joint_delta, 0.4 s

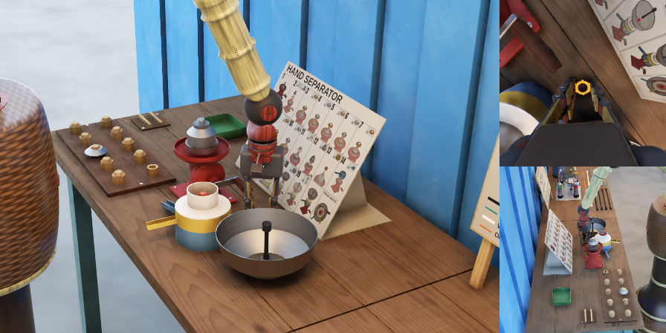R joints 10 52 37 67 0 24 -67, 630 -100 11, 0 0 -100, 84 -54 0, 31. Torso joints 372. Camera -122 -1538 956, 40 80 -45, 90 -44 1

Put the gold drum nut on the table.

R500501500500500500499515
